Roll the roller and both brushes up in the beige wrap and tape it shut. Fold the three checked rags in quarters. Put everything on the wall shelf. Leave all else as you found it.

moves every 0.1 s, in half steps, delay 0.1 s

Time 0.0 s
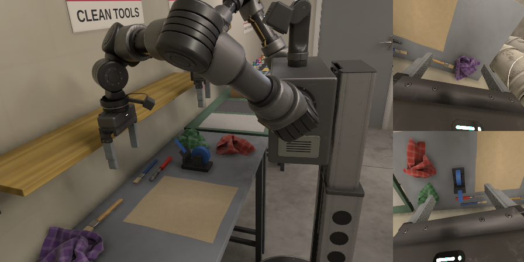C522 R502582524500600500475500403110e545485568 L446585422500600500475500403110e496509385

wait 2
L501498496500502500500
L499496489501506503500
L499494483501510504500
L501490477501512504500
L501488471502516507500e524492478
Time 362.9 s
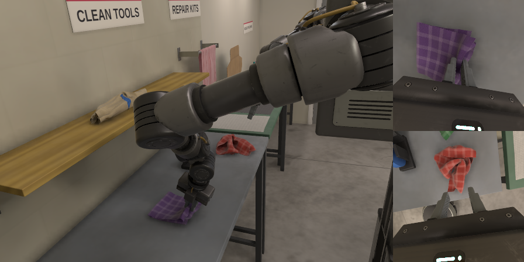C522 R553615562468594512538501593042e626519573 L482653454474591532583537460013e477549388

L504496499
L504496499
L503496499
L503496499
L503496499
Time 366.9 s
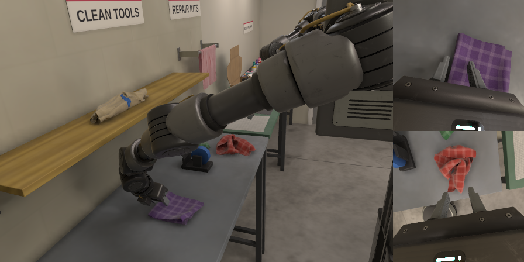C522 R553615562468594512538501593042e626519573 L457653464523582552591501459041e483557393

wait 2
L500502500
hold
L500504500
hold
L501502498
L501502498
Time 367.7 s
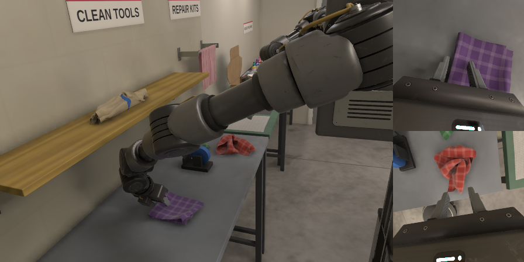C522 R553615562468594512538501593042e626519573 L457654464523582552591501459041e484558393

L500502500
L500502500500500500497
L503502499
L503502497
L503502497502500501496
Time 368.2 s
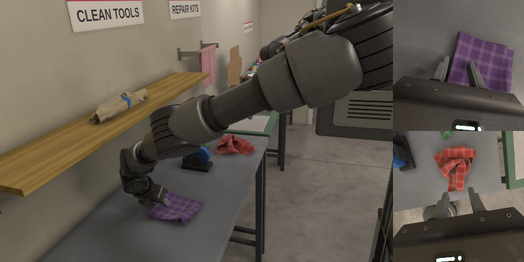C522 R553615562468594512538501593042e626519573 L457654464523582552591501459038e484558393

L503500497502500501492
L505502497
L504502499500500500496
L504504499
L503502497500500500496
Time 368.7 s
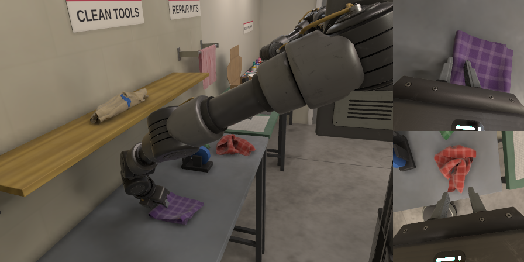C522 R553615562468594512538500593042e626519573 L458655463522582553591501459026e483558392

L505502497
L505504497498500499496
L503504497
L503504497500500500495
L505504497
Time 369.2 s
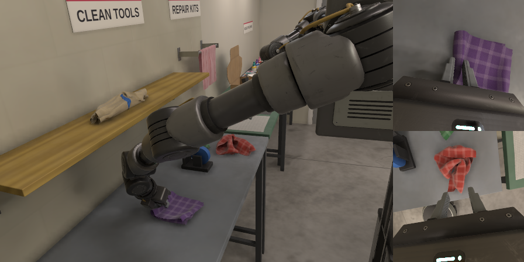C522 R553615562468594512538501593042e626519573 L459655463523582553591501459014e483558391

L505504497500500500493
L508504496500500500493
L508504494
L510504495
L508506496
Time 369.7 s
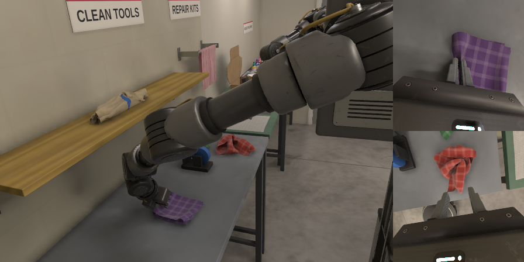C522 R553615562468594512538501593042e626519573 L461655462522582553591502459005e481558388

L505504497498502499490
hold
L503506499
hold
hold
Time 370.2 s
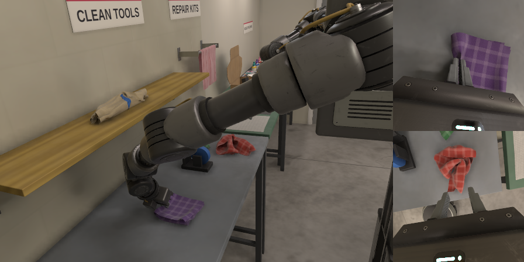C522 R553615562468594512538501593042e626519573 L461655462522582553591502459004e482558388

L503494497
L506484496498500499500
L508466494496500501500
L513450494494500500500
L511442491494500500500
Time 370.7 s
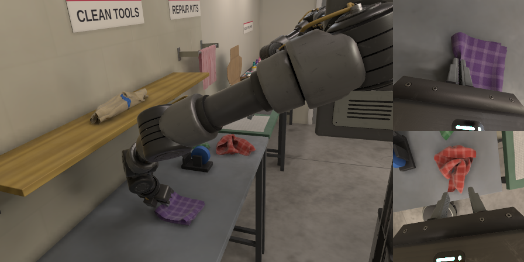C522 R553615562468594512538501593042e626519573 L463650461522583551591501459004e477551384

L513444492496500501500
L518446489496500501500
L522448484496498499500
L522450484498496499500
L522450484497496501500
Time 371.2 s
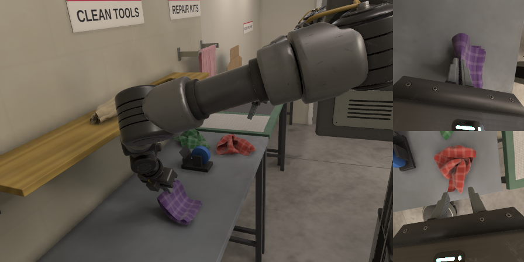C522 R553615562468594512538501593042e626519573 L467635458521585548592500461004e471540375

L523450482496496501500
L521450482496496501500
L516448482498494499500
L511448480498492499500
L507448477497490501500
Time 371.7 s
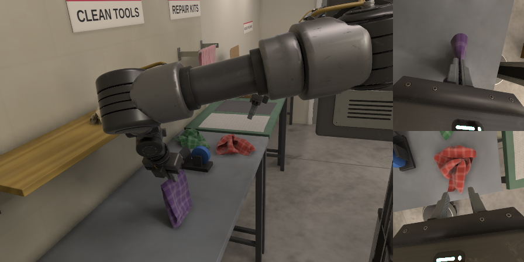C522 R553615562468594512538501593042e626519573 L472622453517587546594500466004e468530366

L507448477497490501500
L508450475496492499500
L506448477498490499500
L505460485498492499500
L504476489498496499500
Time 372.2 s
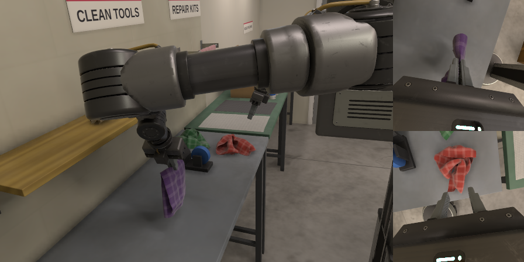C522 R553615562468594512538501593042e626519573 L474608447512588546597500475004e467521358

L502488494
hold
hold
hold
hold
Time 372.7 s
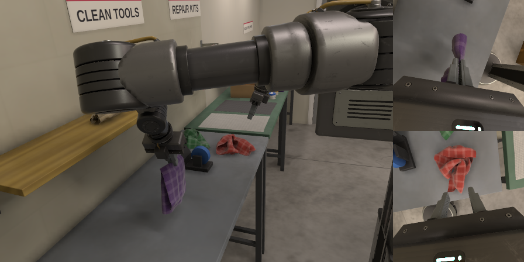C522 R553615562468594512538501593042e626519573 L474606446512588545597499476004e467520357

hold
hold
hold
hold
hold
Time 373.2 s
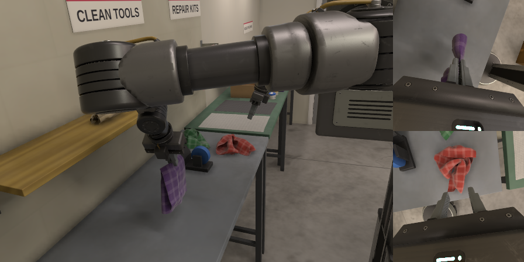C522 R553615562468594512538501593042e626519573 L475606446512588546597499476004e467520357

hold
hold
hold
hold
hold
